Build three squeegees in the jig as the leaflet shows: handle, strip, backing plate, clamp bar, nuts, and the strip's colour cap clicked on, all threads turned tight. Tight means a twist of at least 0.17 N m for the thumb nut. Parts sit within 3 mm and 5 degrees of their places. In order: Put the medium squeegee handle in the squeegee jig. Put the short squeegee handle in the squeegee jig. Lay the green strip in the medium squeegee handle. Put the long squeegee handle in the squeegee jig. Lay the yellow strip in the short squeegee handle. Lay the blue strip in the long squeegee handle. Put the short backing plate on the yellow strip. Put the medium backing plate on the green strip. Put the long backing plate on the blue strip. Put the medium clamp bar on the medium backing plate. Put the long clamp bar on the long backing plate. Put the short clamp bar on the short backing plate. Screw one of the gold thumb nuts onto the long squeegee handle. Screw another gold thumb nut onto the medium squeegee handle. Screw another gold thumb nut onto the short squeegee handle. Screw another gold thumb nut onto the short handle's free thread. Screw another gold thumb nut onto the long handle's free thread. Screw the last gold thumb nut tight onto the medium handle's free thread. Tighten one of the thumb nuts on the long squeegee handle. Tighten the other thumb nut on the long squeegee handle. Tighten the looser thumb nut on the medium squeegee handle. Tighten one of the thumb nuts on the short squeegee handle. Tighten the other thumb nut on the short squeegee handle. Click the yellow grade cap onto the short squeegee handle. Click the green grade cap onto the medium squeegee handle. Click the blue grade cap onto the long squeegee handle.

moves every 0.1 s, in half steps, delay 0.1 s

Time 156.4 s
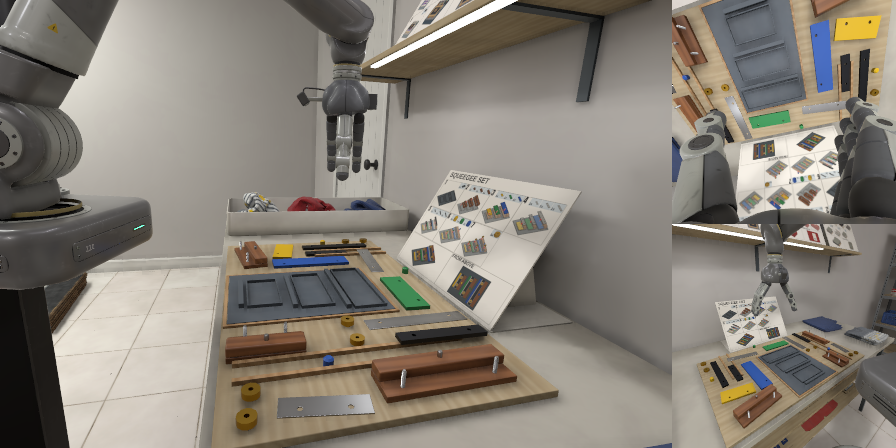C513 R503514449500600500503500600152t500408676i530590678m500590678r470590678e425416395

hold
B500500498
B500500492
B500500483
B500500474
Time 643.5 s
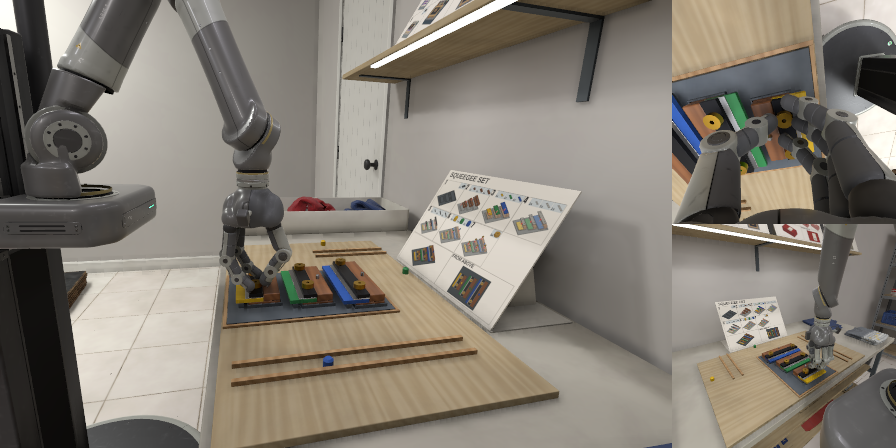C513 R462566417501600500400501502017t500481674i530502675m500521678r470500675e410417443

R497504500t500522490i500493497m500480493
R497506500500512503500t500517492m500483494r500497499
R496506501500534503500t500517491i500497500m500481493r500497499
R496508501501548502500t500518491m500480493
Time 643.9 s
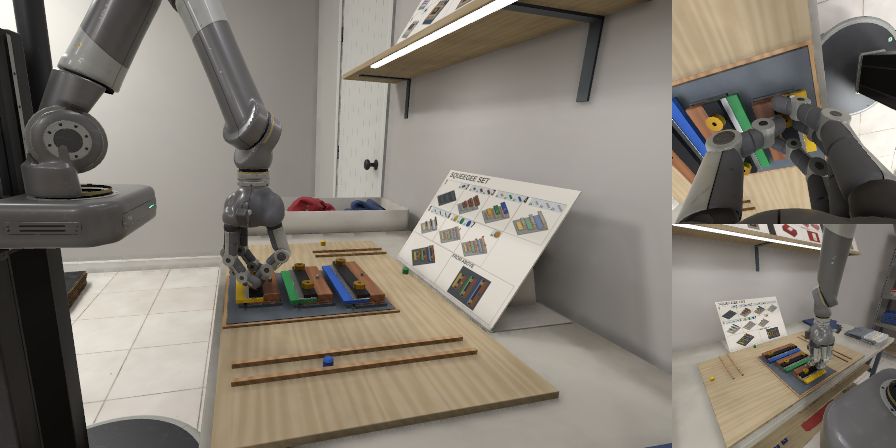C513 R462566417501600500400501508008t500490671i530493671m500521678r470491671e410417444

R496508501501554502500t500519491i500497500m500479493r500498500e506506515
R496508501500554503500t500519490r500498500e507510527
R494508502500552503500e511518549
R494508502500552503500t500520489i500498499m500477492e513524562
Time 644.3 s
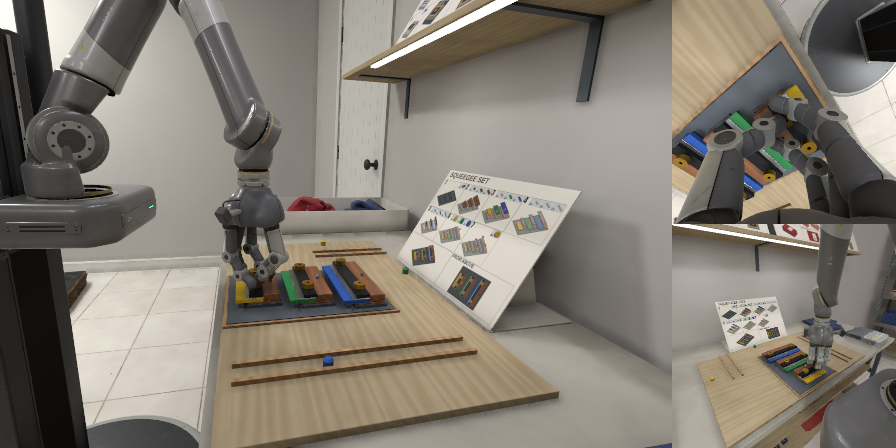C513 R462566417501600500411501546008t500491671i530490671m500522678r470488670e410418448

R494508502501554502500r500499500e514532571
R493508500501554502500e516538577
R490508500500554503500m500479493e517546581
R490508500500542503500e514542567
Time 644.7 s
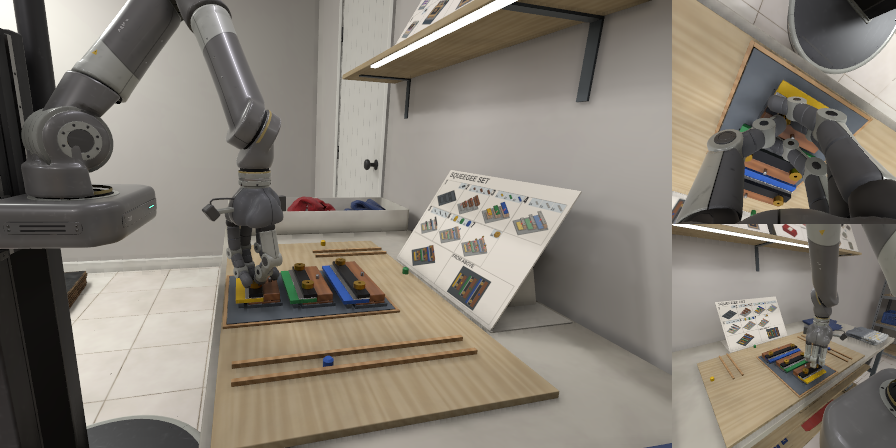C513 R463566417501600500436501577005t500491671i530489670m500519678r470487670e412424462

R490510500500520503500
hold
hold
R490506500t500517491i500503501m500483494r500503501
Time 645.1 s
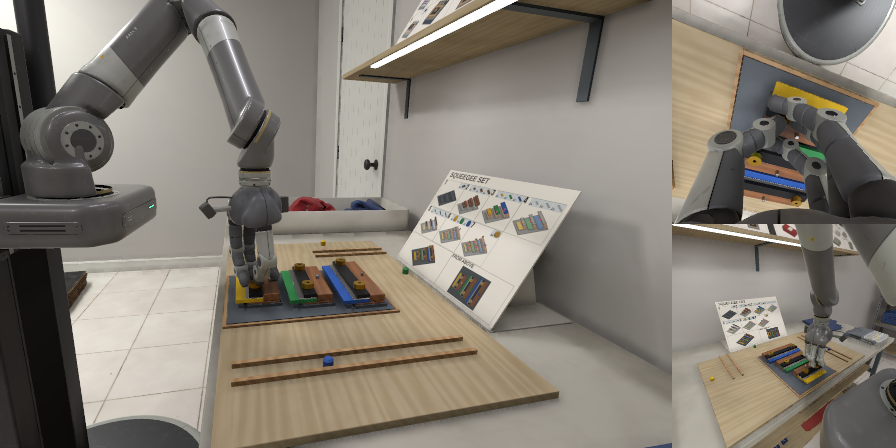C513 R463566417501600500447500585004t500491671i530489670m500519678r470487670e413429470

R490504500t500503498i500517505m500493497r500517505e502512516
Rt500487503i500525506m500503500r500529507
Rt500481504i500528506m500508501r500533506
Rt500479505i500523504m500509501r500525504
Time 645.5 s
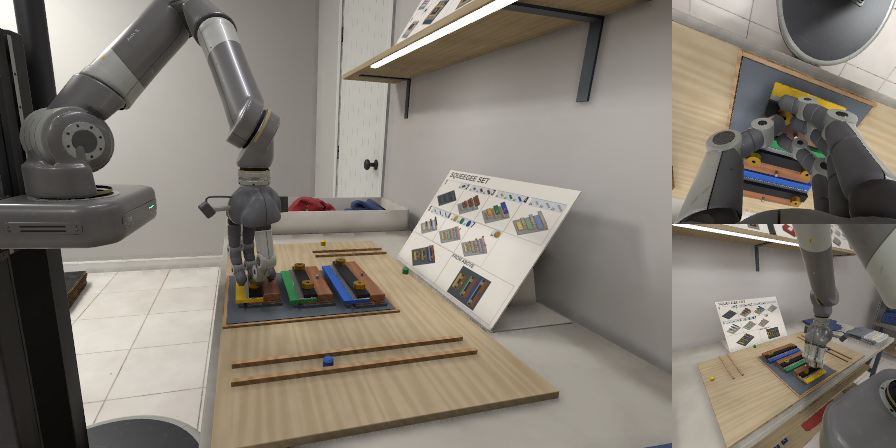C513 R462565417501600500447500585008t500488672i530507675m500519677r470507676e413430472

Rt500479505i500515502
Rm500502500
Rt500498500r500506501
Rt500503500r500507501
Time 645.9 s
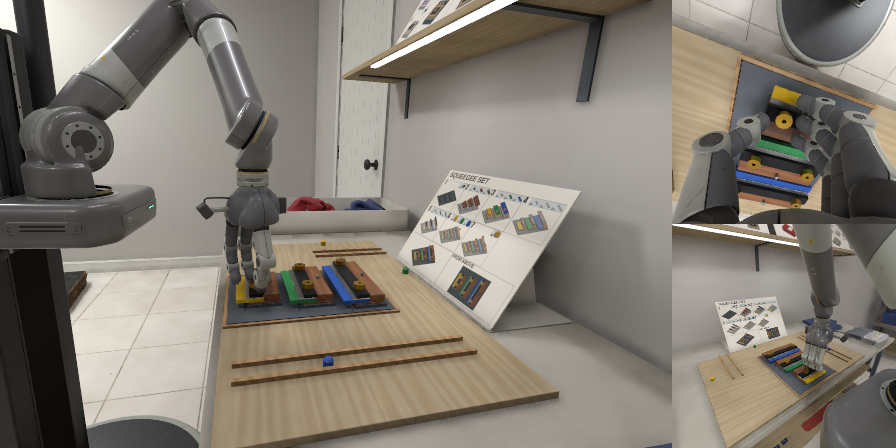C513 R461566417500600500447500585036t500467676i530525678m500527678r470522678e413430472

hold
Rt500503500r500501500
Rr500499500
Rr500498500
hold
R500498500
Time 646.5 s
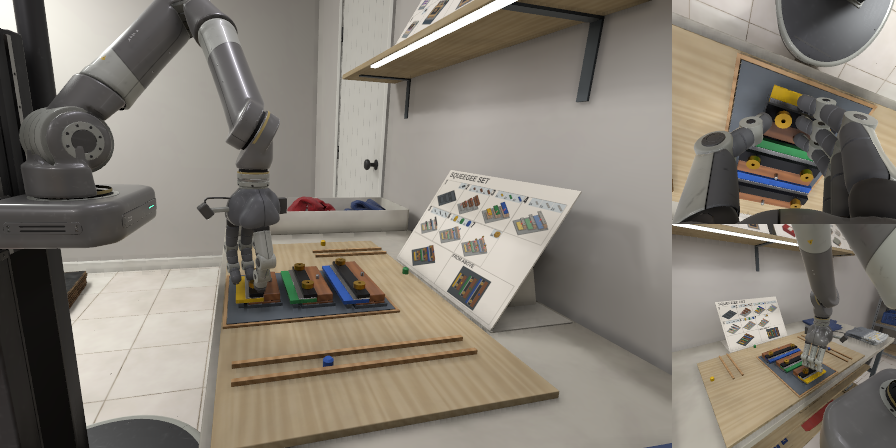C513 R461566417500600500447500585032t500471676i530526678m500526678r470526678e413430472

R500484500500498500500e488500511
R501472502500490500500e479492508
R499476506500462500500
R498486504500432500500
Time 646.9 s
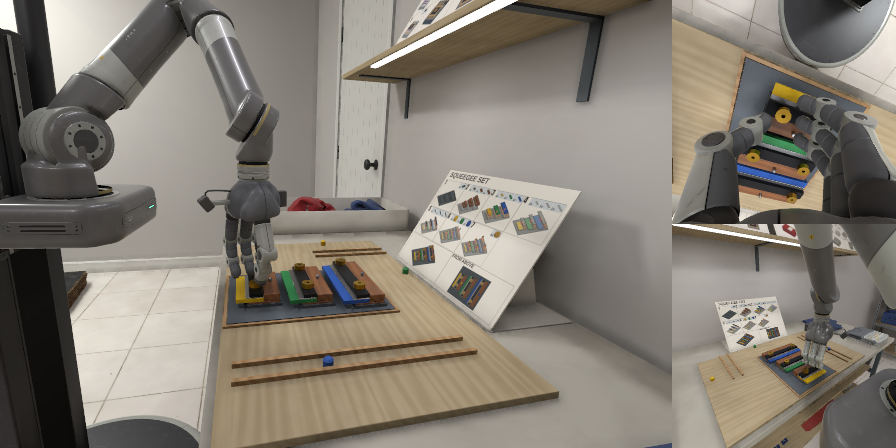C513 R461562417500600500441500581032t500471676i530526678m500526678r470526678e411429473

R498494504500410500500
R497498507500400500500
R499500508500396500500
R499500508500394500500
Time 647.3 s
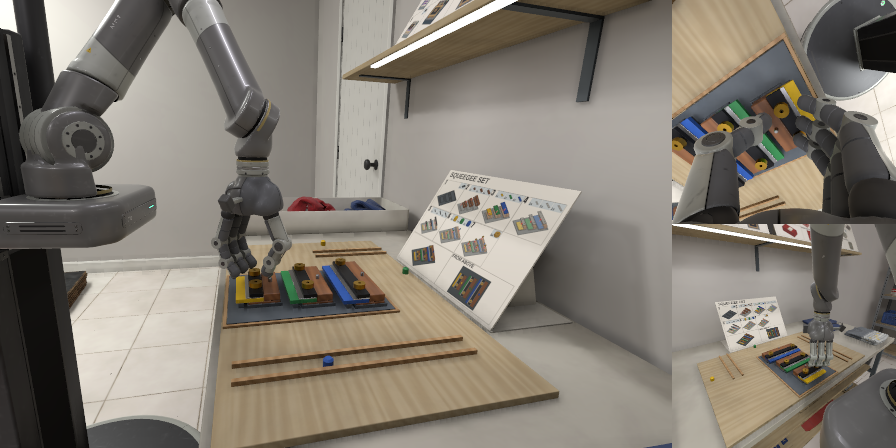C513 R461561419500600500403500523032t500471676i530526678m500526678r470526678e407421462

R497500507500394500500
R497500507502396499500
R499500508502396499500
R499500508500396500500
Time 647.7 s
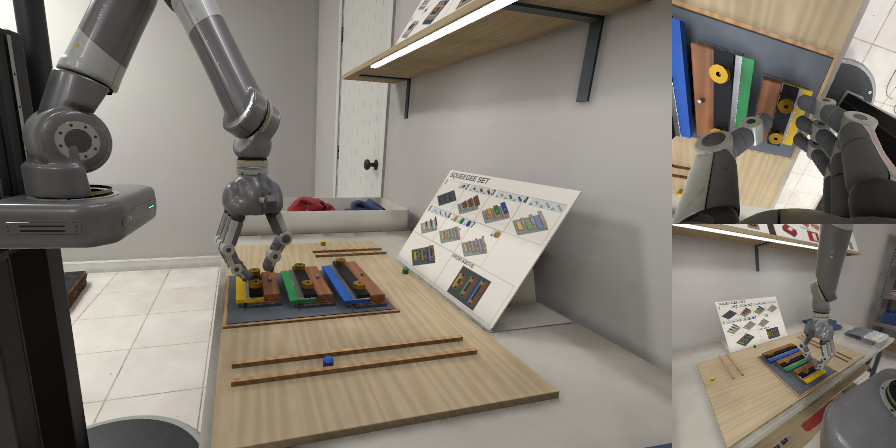C513 R461561420500600501417501445032t500471676i530526678m500526678r470526678e404416449

R499500508500396500500
R497498507500396500500
R497498507502394499500
R497500507502394499500
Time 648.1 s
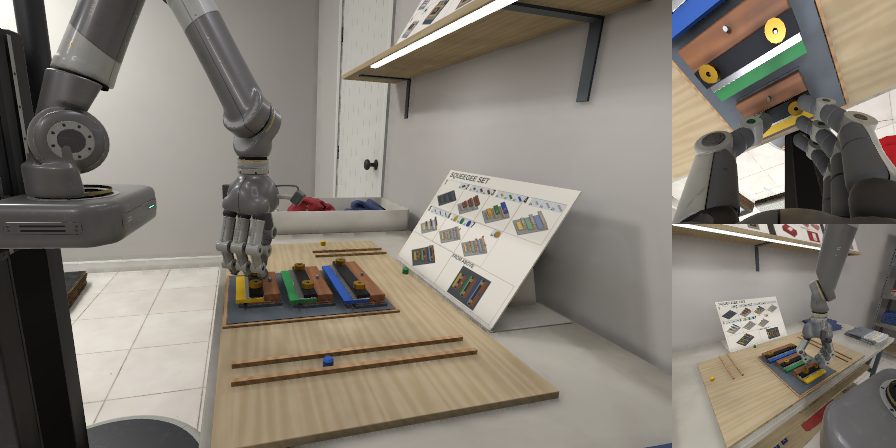C513 R460561422500600501483501401032t500471676i530526678m500526678r470526678e403414441

R499500508500396500500
R499500508500396500500
R497500507500396500500
R497500507500396500500
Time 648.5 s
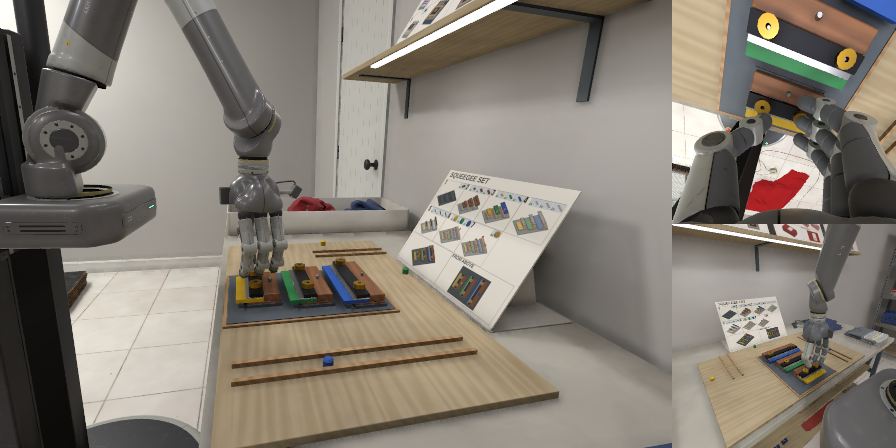C513 R460561424499600501561501420032t500471676i530526678m500526678r470526678e402413436

R499500508500394500500
R499500508500394500500
R497500507502394499500
R497500507502396499500
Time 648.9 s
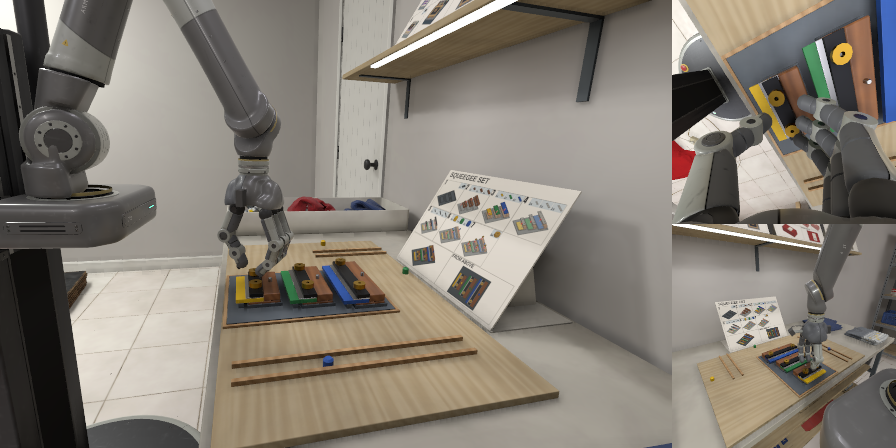C513 R459561426499600500600501490032t500471676i530526678m500526678r470526678e402412433

R497500507500396500500
R499500508500394500500
R499500508500394500500
R497500507500394500500
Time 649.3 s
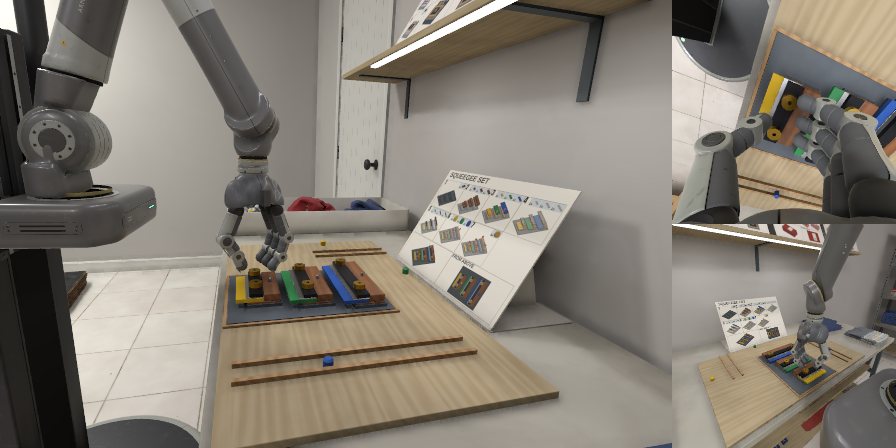C513 R459561427500600500575500566032t500471676i530526678m500526678r470526678e401412430

R496500508500396500500
R497500507500396500500
R497500507500394500500
R499500508500394500500
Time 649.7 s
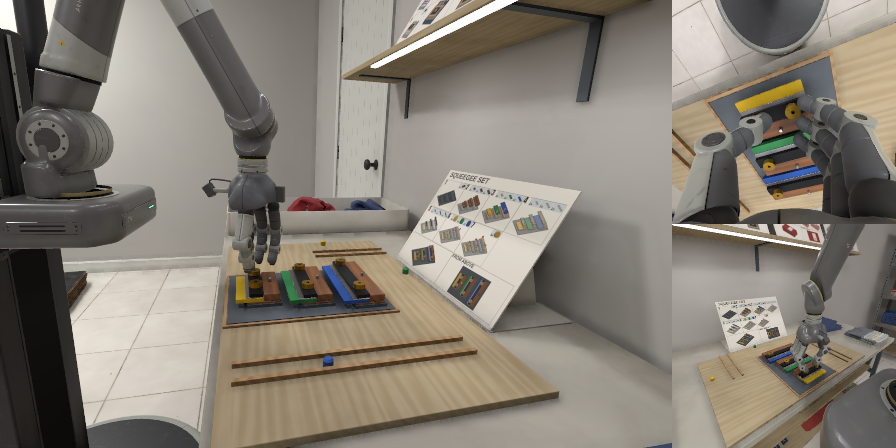C513 R458561429500600500504500600032t500471676i530526678m500526678r470526678e401411428

R499500508500396500500
R497500507500396500500
R497500507500396500500
R497500507502402499500
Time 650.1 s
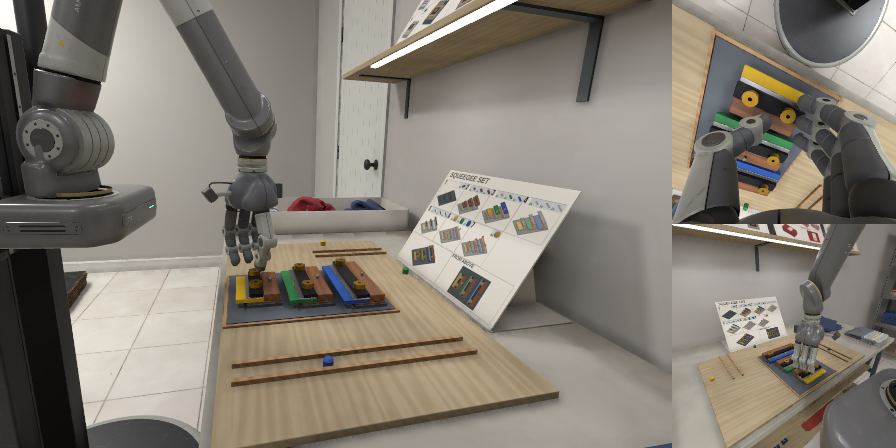C513 R458561431500600500430500571032t500471676i530526678m500526678r470526678e401411426

R499500506502428499500
R500498503500458500500
R500500503500472500500
R500500503500474500500
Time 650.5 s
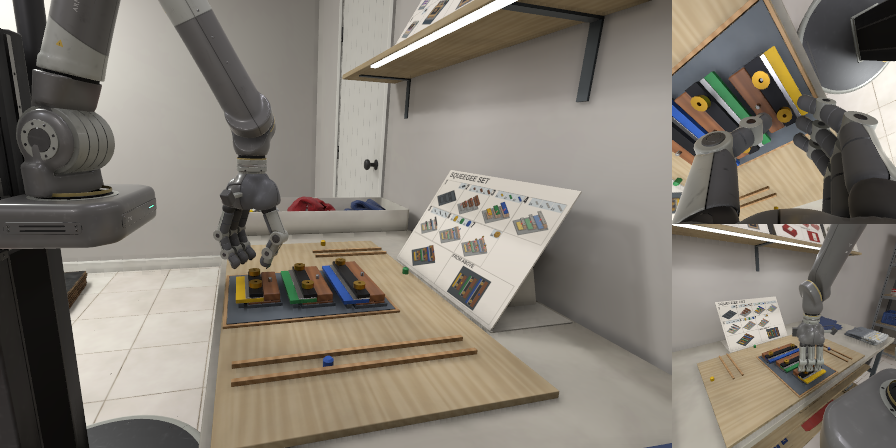C513 R458561432500600500405500530032t500471676i530526678m500526678r470526678e400411424

R498500501500474500500
R498500501500474500500
R498500501500476500500
R501500502500478500500
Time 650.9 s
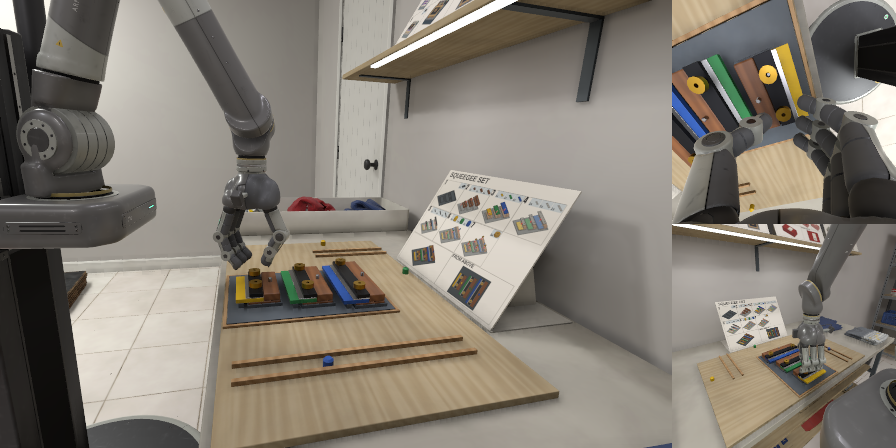C513 R457561432500600500401500510032t500471676i530526678m500526678r470526678e400411424

R500500500500482500500e505502462
R500500500500490500500
hold
hold
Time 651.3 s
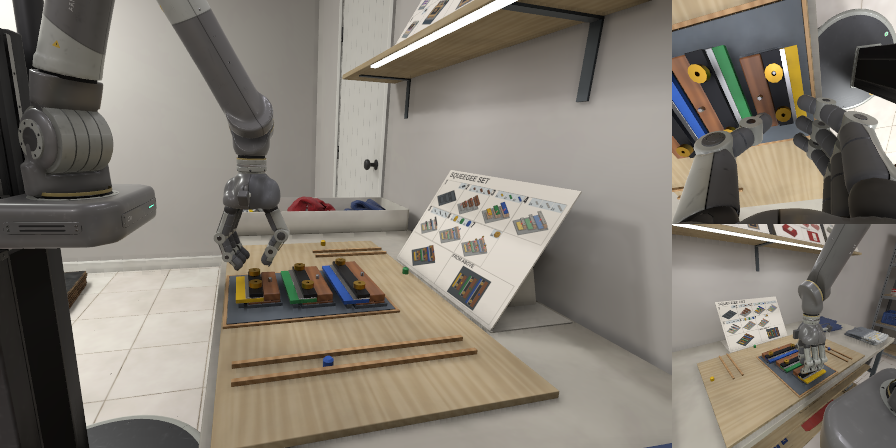C513 R457561432500600500400500499032t500471676i530526678m500526678r470526678e401412418

hold
hold
hold
hold
R500510500
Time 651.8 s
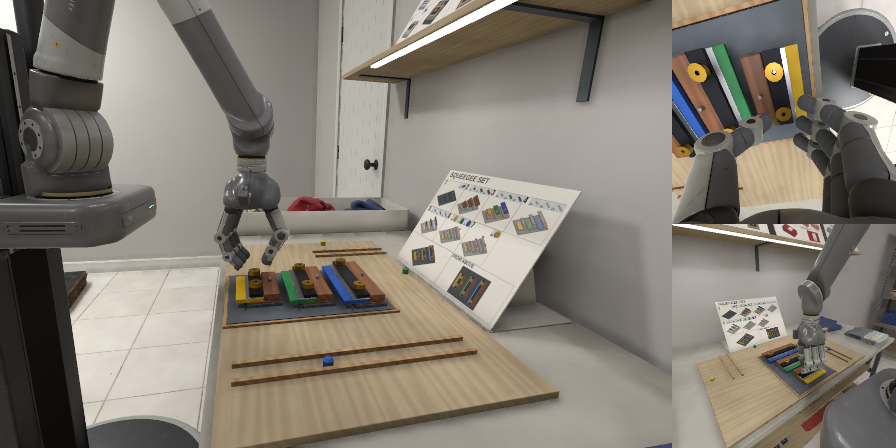C513 R457561432500600500400500499032t500471676i530526678m500526678r470526678e401412418

R500522500
R502526499
R502522499e524510485
R500512500
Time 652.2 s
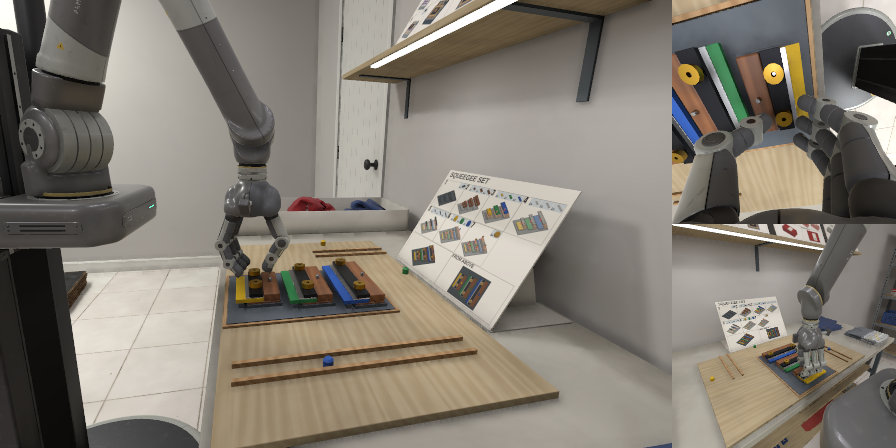C513 R458565432500600500400500499032t500471676i530526678m500526678r470526678e405413417

hold
hold
Rt500505500i500496500m500496500r500496500
R500500500t500506500i500495500m500495500r500495500
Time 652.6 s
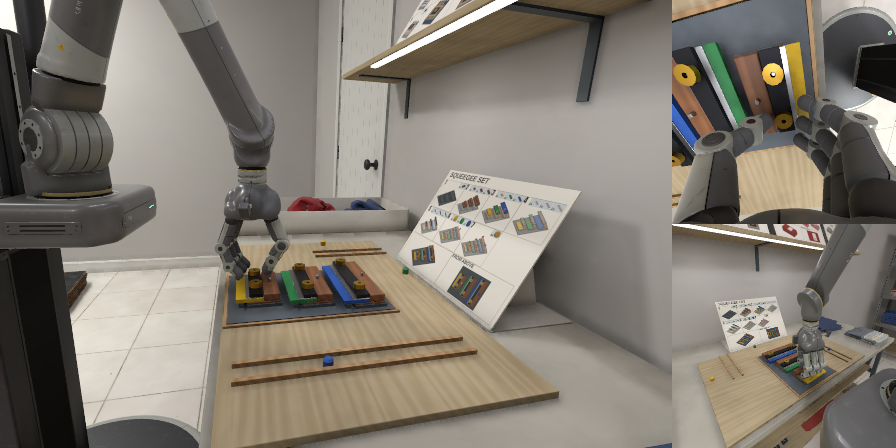C513 R458566432500600500400500500031t500472676i530526678m500526678r470526678e407414415

Rt500506500i500495500m500495500r500495500
Rt500506500i500495500m500495500r500495500
Rt500506500i500495500m500495500r500495500
Rt500500499i500495500m500499500r500495500
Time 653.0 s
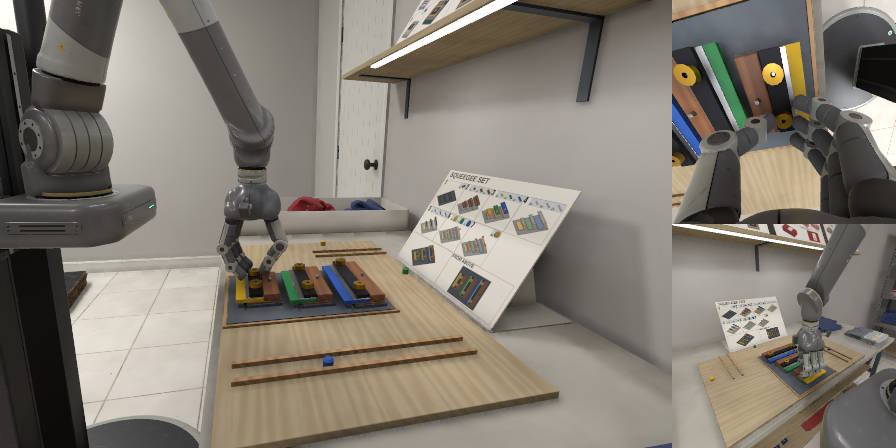C513 R458566432500600500400500500020t500477676i530520678m500521678r470520678e407414415

Ri500495500r500495500
Ri500495500r500495500
Ri500495500r500495500
Ri500495500r500494500
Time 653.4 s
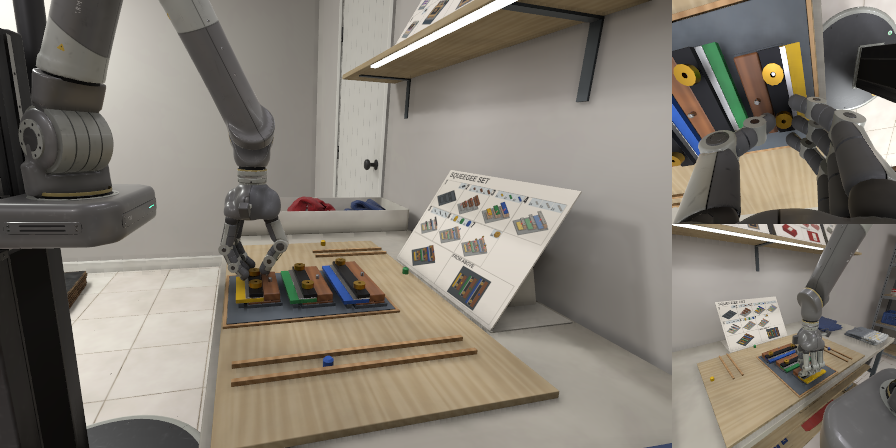C513 R458566432500600500400500500021t500477676i530514678m500521678r470514678e407414415

Ri500495500r500494500
Ri500495500r500495500
Rt500502499i500500499m500498499r500500499
Rt500505499i500500499m500496499r500500499
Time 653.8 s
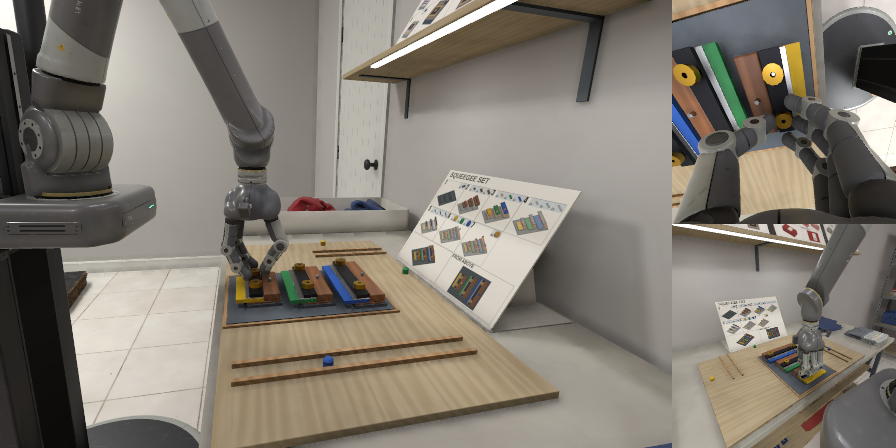C513 R458566432500600500400500500021t500477676i530508678m500521678r470508678e407414415

Rt500507498i500499499m500495499r500499499
hold
Rt500506498i500498499m500494498r500498499
Rt500506498
hold
R500500500500508500500i500499500r500499500
R500500500500546500500
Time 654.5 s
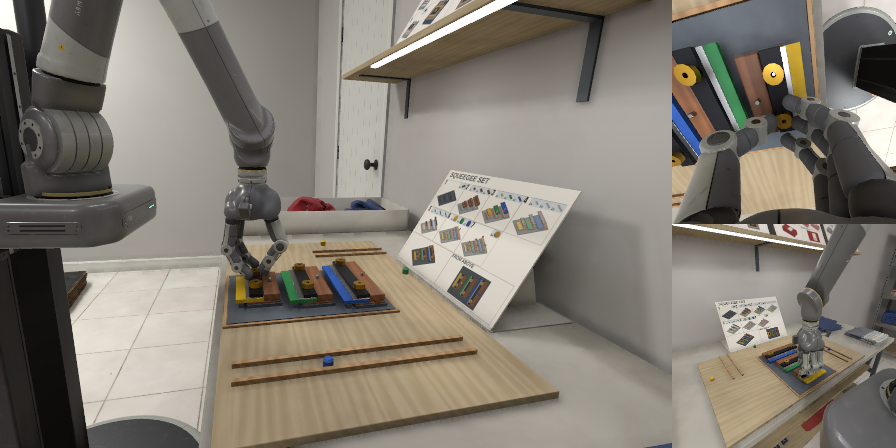C513 R458566432500600500400500500018t500479675i530507676m500520678r470506677e407414415

R500500500500588500500
R500500500500606500500
R500500500500608500500
R500500500500608500500
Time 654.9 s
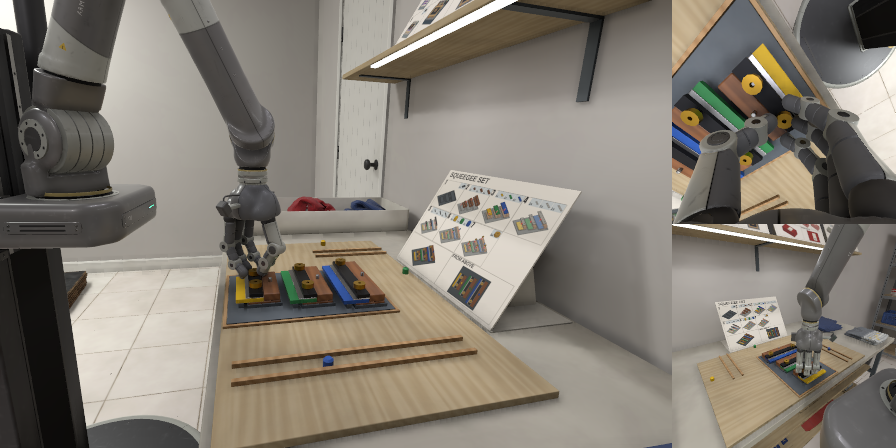C513 R458566432500600500415500553018t500479675i530506677m500520678r470506677e407414418

R498500501500608500500
R498500501500608500500
R500500500501610502500
R500500500501610502500
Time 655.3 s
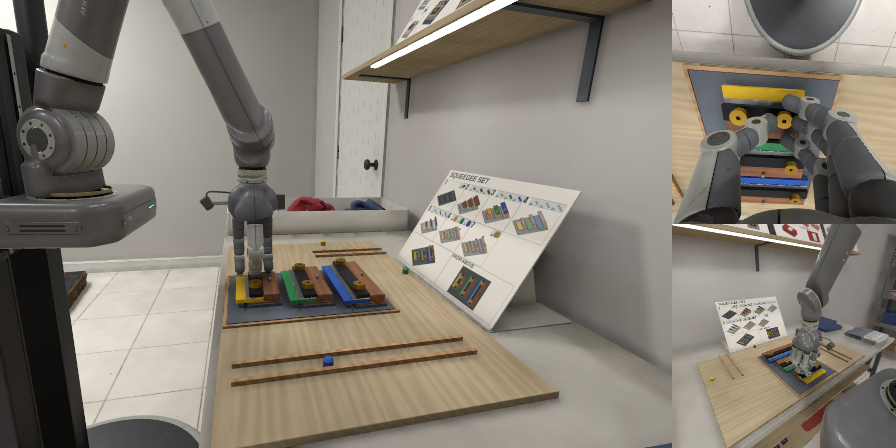C513 R458566432500600500482500598018t500479675i530506677m500520678r470506677e406413423

R501500502500608500500m500493498
R501500502500608500500
R500500500500608500500
R500500500500608500500m500494498
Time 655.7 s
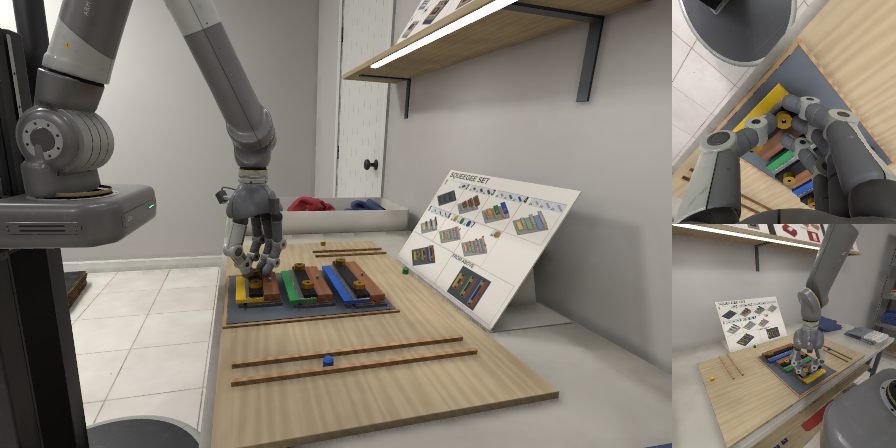C513 R458566432500600500562500578018t500479675i530506677m500520678r470506677e406413426

R501498502500608500500
R501500502500608500500
R500500500500610500500
R500500500500610500500
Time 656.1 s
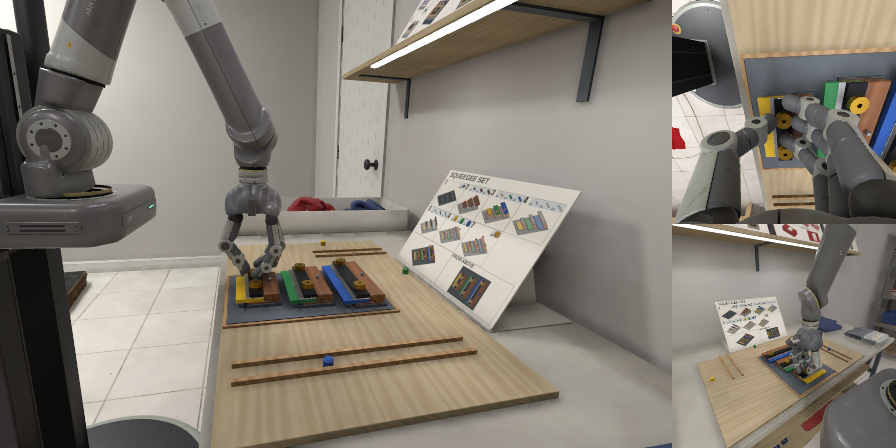C513 R458566432500600500600500506018t500479675i530506677m500520678r470506677e406413430

R500500500500608500500
R500500500500608500500
R500500500500608500500
R500500500500608500500
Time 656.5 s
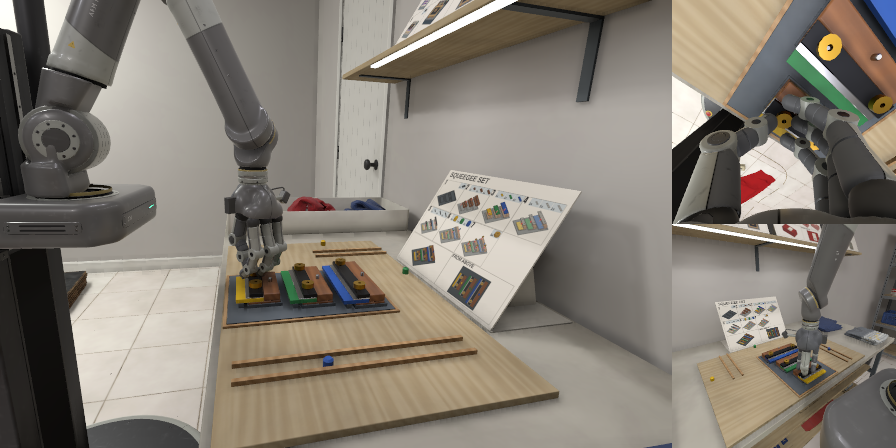C513 R458566432500600501571501430018t500479675i530506677m500520678r470506677e405413434

R500500500500608500500
R500500500500608500500
R500500500500608500500
R500500500500608500500
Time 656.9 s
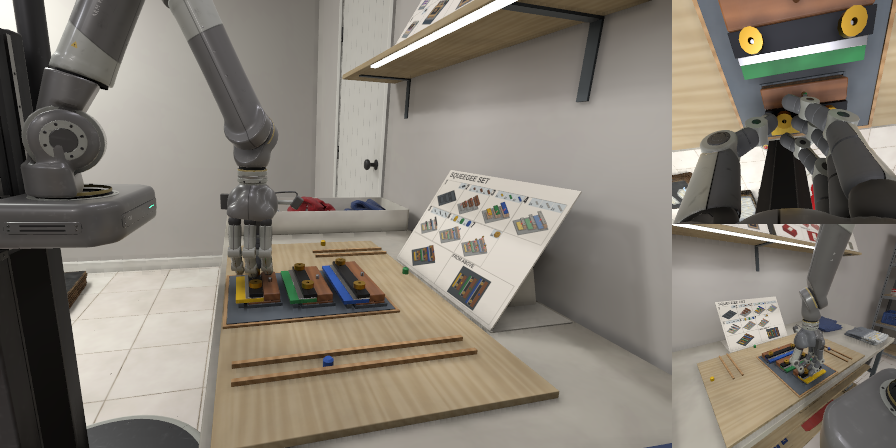C513 R458566432500600501495501400018t500479675i530506677m500520678r470506677e405414439

R500500500500610500500
R500500500500610500500
R500500500500608500500
R500500500501608502500
